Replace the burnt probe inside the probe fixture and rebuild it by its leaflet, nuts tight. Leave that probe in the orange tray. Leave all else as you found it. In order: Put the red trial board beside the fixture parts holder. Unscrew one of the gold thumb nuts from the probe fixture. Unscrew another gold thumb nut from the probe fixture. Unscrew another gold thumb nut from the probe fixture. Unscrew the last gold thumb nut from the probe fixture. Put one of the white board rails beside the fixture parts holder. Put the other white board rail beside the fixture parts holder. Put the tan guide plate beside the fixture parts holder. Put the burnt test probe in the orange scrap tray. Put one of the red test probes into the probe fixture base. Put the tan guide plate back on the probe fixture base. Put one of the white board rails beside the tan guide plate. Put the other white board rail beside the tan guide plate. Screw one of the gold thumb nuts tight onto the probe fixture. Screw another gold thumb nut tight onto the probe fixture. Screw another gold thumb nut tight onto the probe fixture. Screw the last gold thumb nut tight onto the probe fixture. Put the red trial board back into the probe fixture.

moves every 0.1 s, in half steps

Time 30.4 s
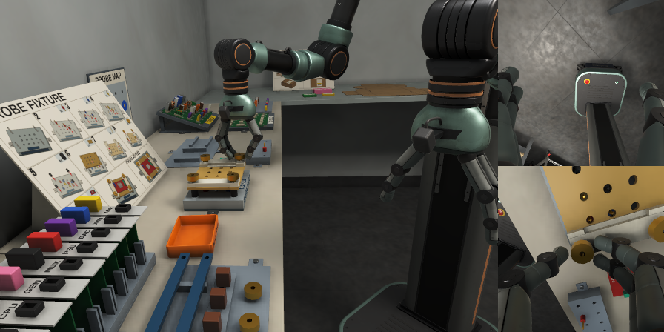C520 R491563455500600500410500543027t500478645i512522647m488521647e555513502 L561556355500600500440500580126t500575645i512426647m488426647e624512402

R502498500500614500500
R500498498500614500500
R500498500500616500500
R500498500500614500500
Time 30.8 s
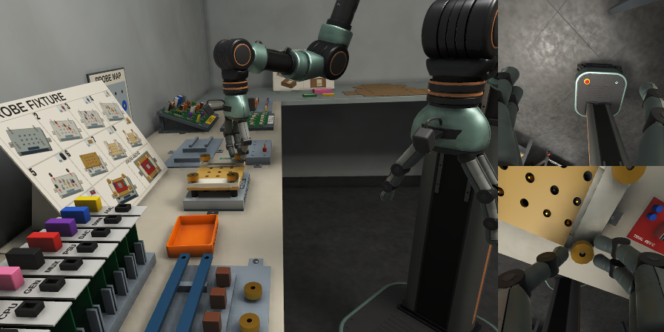C520 R491563454500600500471500596027t500478645i512522647m488521647e555513501 L561556356500600500440500580126t500575645i512426647m488426647e624512402

R500498500500616500500
R500498500500614500500
R500498502500616500500
R502498502500582500500
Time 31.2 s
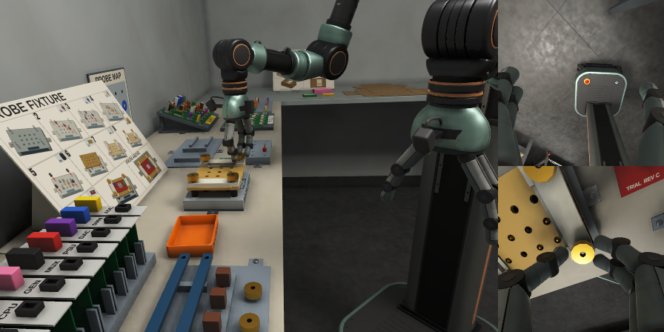C520 R490564454500600500553500585027t500478645i512522647m488521647e554513501 L561556356500600500440500580126t500575645i512426647m488426647e624512402

R502498502500536500500
hold
hold
Rt500502500i500497500m500498500
Rt500505500i500494500m500495500
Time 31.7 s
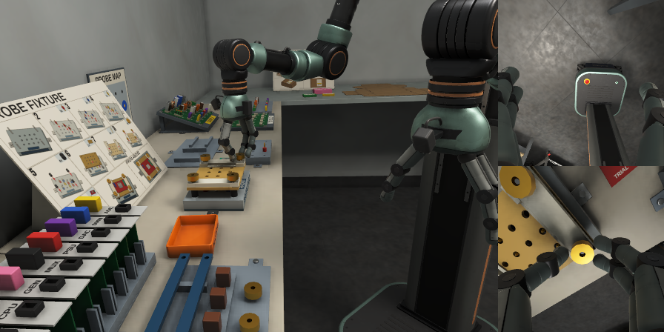C520 R490564454500600500566500575025t500478645i512521647m488520647e554513502 L561556356500600500440500580126t500575645i512426647m488426647e624512402

R502496500m500495500
R502496500500496500500t500501500i500499500m500499500
R502498500500488500500t500507498i500494498m500494498
R502498500500476500500t500515494i500489495m500488495
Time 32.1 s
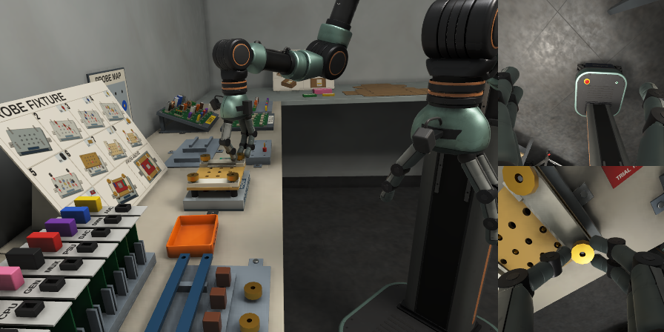C520 R490564454500600500561500579018t500482645i512517647m488518647e554513501 L561556356500600500440500580126t500575645i512426647m488426647e624512402

R504498499500440502500t500511496i500492497m500491497
R504496499500404502500t500512495i500491497m500490496
R504496499500390500500t500513494i500490496m500488496
R504496501500386500500
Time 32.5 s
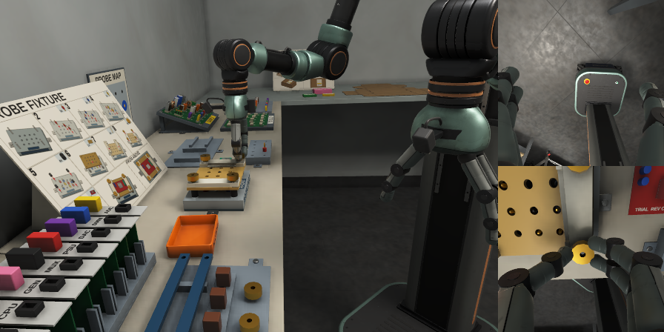C520 R490564454500600500509500600016t500483645i512515646m488517646e554513501 L561556355500600500440500580126t500575645i512426647m488426647e624512402

R504496501500384500500t500514494i500489496m500487496
R504496501500384500500t500515494
R504496501500384500500
R504496501500384500500
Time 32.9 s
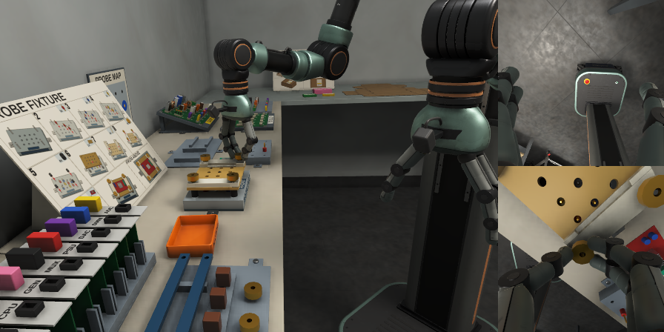C520 R491564454500600500424500565016t500483645i512515646m488516646e555513501 L561556355500600500440500580126t500575645i512426647m488426647e624512402

R502496502500386500500
R502496504498384500500
R502496504498386500500t500517493i500488496m500486495
R502496504500382500500
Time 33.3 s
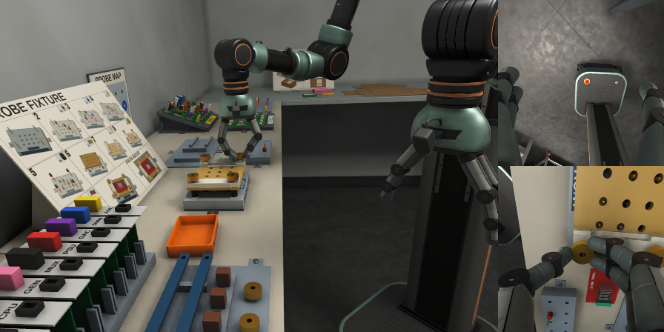C520 R491563455500600499400500496016t500483645i512515646m488516646e555513502 L561556355500600500440500580126t500575645i512426647m488426647e624512402

R500496502500384500500t500518492i500487495m500485494
R500496502500384500500
R500496502500384500500t500517492i500488495
R500496502500384502500t500516493m500486495
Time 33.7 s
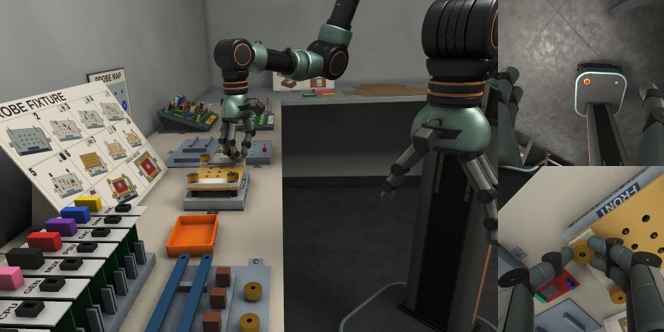C520 R491563455500600500437500422015t500483645i512515646m488516646e555513502 L561556356500600500440500580126t500575645i512426647m488426647e624512402

R500496502500384502500i500489496
R500496500500384500500
R500496500500384500500
R500496500500384500500
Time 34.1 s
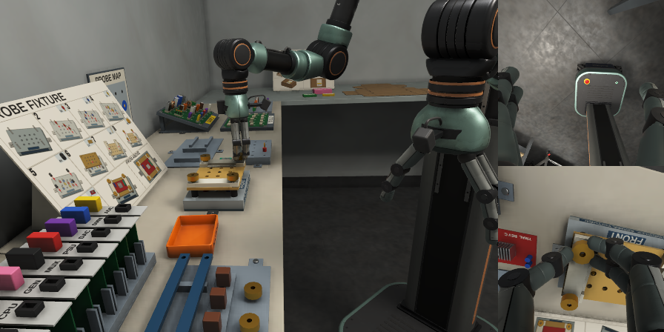C520 R491563455500600500527500404015t500483645i512515646m488516646e554513502 L561556356500600500440500580126t500575645i512426647m488426647e624512402

R500496500500386500500
R500496500500386500500
R500496498500382500500
R502496498500384502500
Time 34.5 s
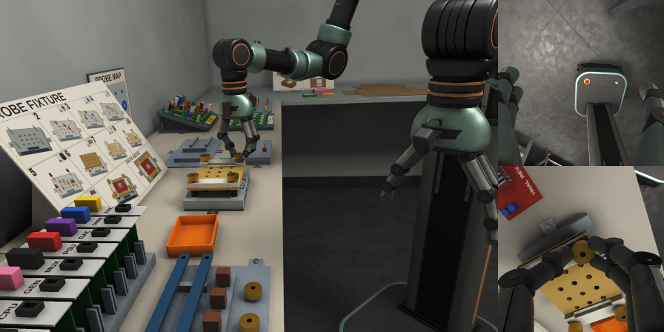C520 R490563455501600500590500456015t500483645i512515646m488516646e554513502 L561556356500600500440500580126t500575645i512426647m488426647e624512402

R502496498500384502500
R502496498500384500500
R502496498500384500500
R502496500500420500500
